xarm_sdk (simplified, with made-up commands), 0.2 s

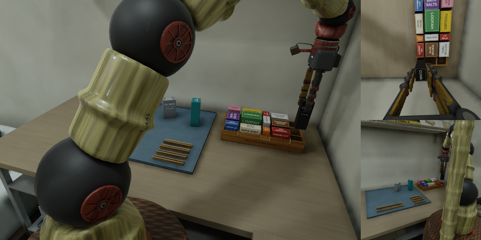R 540 -523 191, 0 1 -100, 98 -18 0, 30. Base. Camera -209 -159 515, 87 7 -49, 9 -100 1
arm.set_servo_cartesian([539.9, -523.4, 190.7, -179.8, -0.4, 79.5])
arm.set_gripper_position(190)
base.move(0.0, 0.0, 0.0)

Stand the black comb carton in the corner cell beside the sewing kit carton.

arm.set_servo_cartesian([540.4, -523.5, 181.9, -179.9, -0.4, 79.5])
arm.set_gripper_position(169)
base.move(0.1, 0.0, 0.0)
